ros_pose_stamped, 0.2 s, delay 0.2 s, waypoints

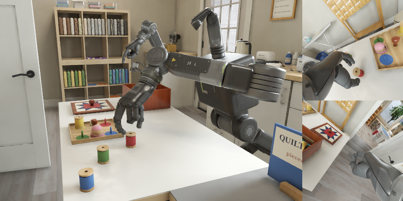R 401 -396 193, 0 -1 -100, 100 1 0, 0, tips 33 78 94, 29 110 121, 6 40 64, -10 37 59, -22 38 55. L 615 301 63, 0 0 -100, -92 -38 -1, 51, tips 15 -14 124, 23 -80 126, 7 -79 125, -10 -40 66, -22 -39 59. Base. Camera 798 966 328, -34 -91 -25, -94 35 0
right_pose: {position: {x: 0.4006, y: -0.3956, z: 0.1932}, orientation: {x: 0.704, y: 0.710, z: -0.002, w: 0.002}}
right_gripper: {position: 0.0000}
right_thumb: {thumb_x: 0.0327, thumb_y: 0.0782, thumb_z: 0.0945}
right_index: {index_x: 0.0285, index_y: 0.1098, index_z: 0.1215}
right_middle: {middle_x: 0.0055, middle_y: 0.0401, middle_z: 0.0640}
right_ring: {ring_x: -0.0100, ring_y: 0.0374, ring_z: 0.0591}
right_little: {little_x: -0.0220, little_y: 0.0378, little_z: 0.0546}
left_pose: {position: {x: 0.6148, y: 0.3009, z: 0.0632}, orientation: {x: -0.832, y: 0.555, z: -0.001, w: 0.003}}
left_gripper: {position: 0.0505}
left_thumb: {thumb_x: 0.0151, thumb_y: -0.0138, thumb_z: 0.1244}
left_index: {index_x: 0.0235, index_y: -0.0796, index_z: 0.1256}
left_middle: {middle_x: 0.0066, middle_y: -0.0791, middle_z: 0.1252}
left_ring: {ring_x: -0.0095, ring_y: -0.0403, ring_z: 0.0662}
left_little: {little_x: -0.0216, little_y: -0.0393, little_z: 0.0591}
base: {forward: 0.0000, left: 0.0000, turn_left: 0.000}

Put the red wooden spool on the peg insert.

right_pose: {position: {x: 0.4003, y: -0.3951, z: 0.1936}, orientation: {x: 0.704, y: 0.710, z: -0.002, w: 0.003}}
right_thumb: {thumb_x: 0.0327, thumb_y: 0.0781, thumb_z: 0.0953}
right_index: {index_x: 0.0286, index_y: 0.1097, index_z: 0.1215}
right_middle: {middle_x: 0.0055, middle_y: 0.0397, middle_z: 0.0642}
right_ring: {ring_x: -0.0101, ring_y: 0.0370, ring_z: 0.0595}
right_little: {little_x: -0.0218, little_y: 0.0378, little_z: 0.0547}
left_pose: {position: {x: 0.6160, y: 0.3015, z: 0.0348}, orientation: {x: -0.832, y: 0.555, z: -0.001, w: 0.003}}
left_gripper: {position: 0.0131}
left_thumb: {thumb_x: 0.0151, thumb_y: -0.0300, thumb_z: 0.1244}
left_index: {index_x: 0.0235, index_y: -0.0685, index_z: 0.1256}
left_middle: {middle_x: 0.0066, middle_y: -0.0658, middle_z: 0.1253}
left_ring: {ring_x: -0.0095, ring_y: -0.0404, ring_z: 0.0664}
left_little: {little_x: -0.0213, little_y: -0.0395, little_z: 0.0589}
base: {forward: -0.0002, left: 0.0002, turn_left: 0.000}
